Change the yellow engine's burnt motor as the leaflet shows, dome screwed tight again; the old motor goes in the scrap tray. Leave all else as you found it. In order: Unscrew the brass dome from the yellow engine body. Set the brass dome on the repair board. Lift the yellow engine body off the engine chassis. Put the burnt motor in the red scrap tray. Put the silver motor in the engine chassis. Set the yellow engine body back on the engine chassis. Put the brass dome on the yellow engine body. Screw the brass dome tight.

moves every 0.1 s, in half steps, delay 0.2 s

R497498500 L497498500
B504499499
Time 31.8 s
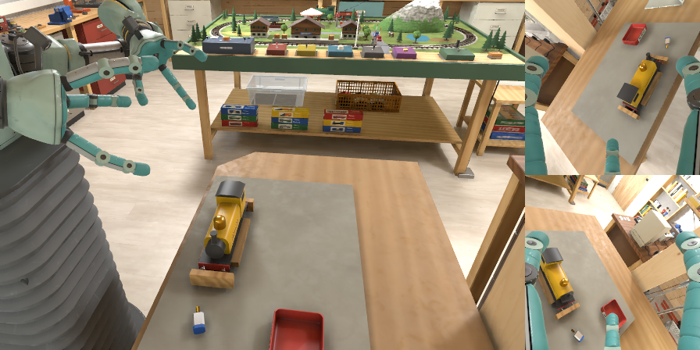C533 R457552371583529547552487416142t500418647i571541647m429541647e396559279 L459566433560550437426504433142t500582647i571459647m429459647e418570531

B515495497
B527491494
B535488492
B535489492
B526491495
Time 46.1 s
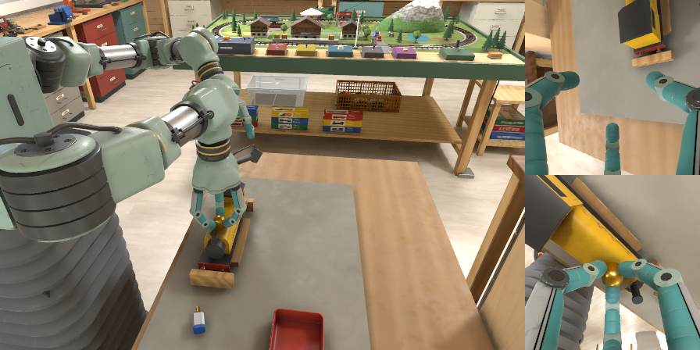C533 R480618391500600500513500401018t500484646i513508646m483510646e448553327 L488600446541572444409535477083t500550647i543475647m458476647e421573532

R496496495500464500500
R498496496500474500500m521489488
hold
hold
hold
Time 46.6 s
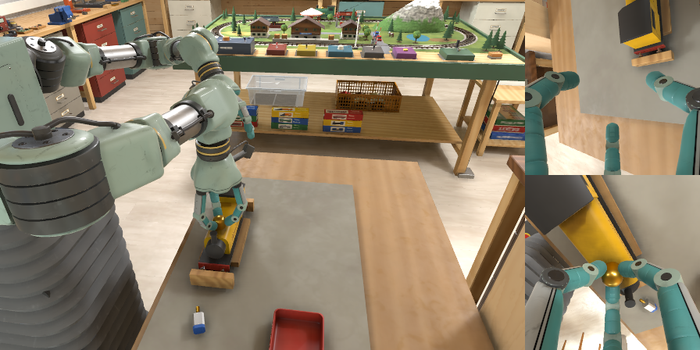C533 R480618391500600500535500406018t500484646i513508646m483510646e448552327 L488600446541572444409535477083t500550647i543475647m458476647e421573532

hold
Rt500513493i485493492m516490491
R496492495t500505498i495497498m506497498
R496490495t500499500i501500500m499500500
R496484495t500498500i502501500m498501500e500500500
R498472496500512500500t500497499i502502499m497502499
R498462496500526500500t500497500i503502500m496502500
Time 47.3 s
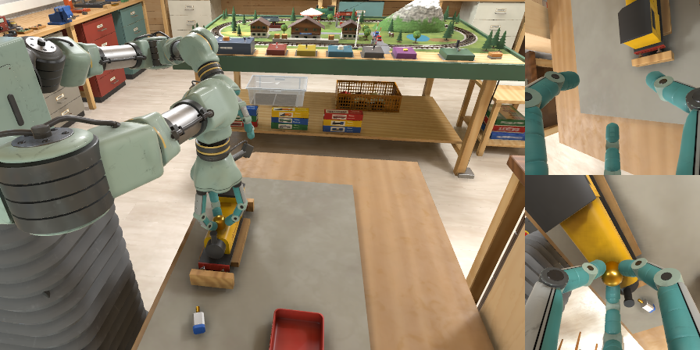C533 R480618391500600500537500407021t500482647i515508647m483511646e448551328 L488600446541572444409535477083t500550647i543475647m458476647e421573532

R498466499500552500500t500495500i505503500
R498478499500578500500
R498488499500596500500t500497500i503502500
R498492499500604500500
R497494498498606499500
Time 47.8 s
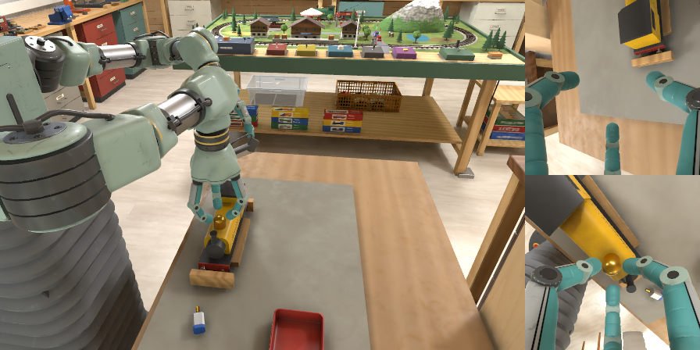C533 R480613390500600500515500401031t500476647i520511646m479513646e448550327 L488600446541572444409535477083t500550647i543475647m458476647e421573532

R497494498498606499500e502524504
R497494498500608500500
R498496499500608500500
R498494499500608500500
R498494499500608500500
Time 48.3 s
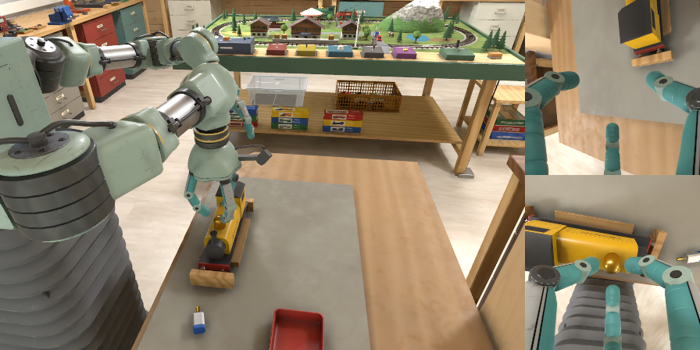C533 R480612390500600500446500416033t500475647i521512646m479513646e448553327 L488600446541572444409535477083t500550647i543475647m458476647e421574532

R496494499500606500500
R497494498500608500500e504528505
R497496498500608500500
R498494499500608500500
R497496500500606500500
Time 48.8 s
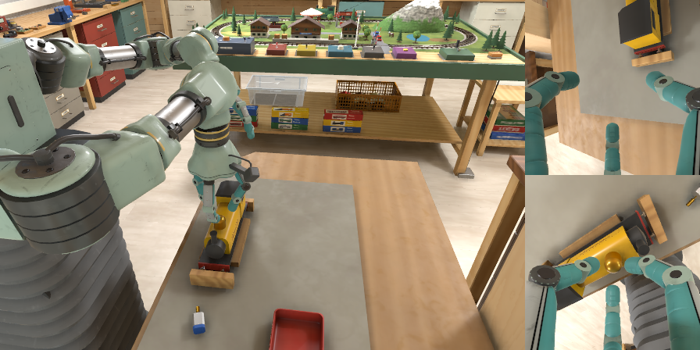C533 R480611390500600500403500474033t500475647i521512646m479513646e448557327 L488600446541572444409535477083t500550647i543475647m458476647e421574532

R497494500500604500500
R497496498500590500500
R497496498500574500500
R497496498498548499500
hold
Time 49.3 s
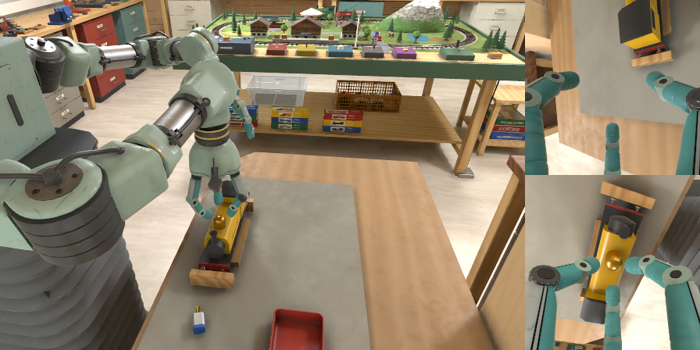C533 R480611390500600500410500544034t500475647i521512646m479513646e448562328 L488600446541572444409535477083t500550647i543475647m458476647e421573532

hold
hold
hold
hold
R497514498
